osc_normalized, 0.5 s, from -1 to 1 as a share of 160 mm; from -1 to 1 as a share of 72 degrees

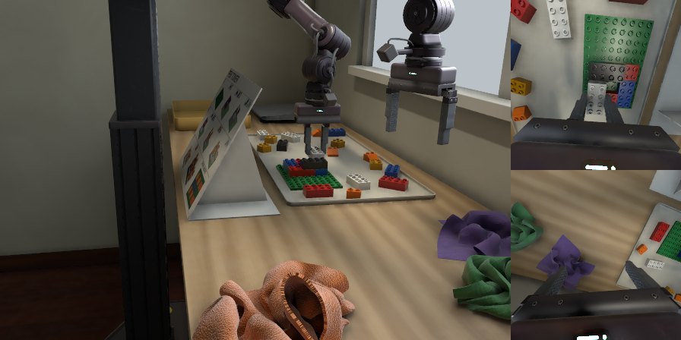R 415 -373 195, 0 0 -100, -39 92 0, 110. L 340 11 64, 0 0 -100, -100 4 0, 30. Base. Camera -33 -1217 394, 16 94 -29, 99 -17 1

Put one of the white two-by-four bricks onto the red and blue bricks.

[0.000, 0.000, 0.000, 0.000, 0.000, 0.000, -1.00, -0.004, -0.003, -0.075, 0.000, 0.000, 0.000, 0.99, 0.000, 0.000, 0.000]
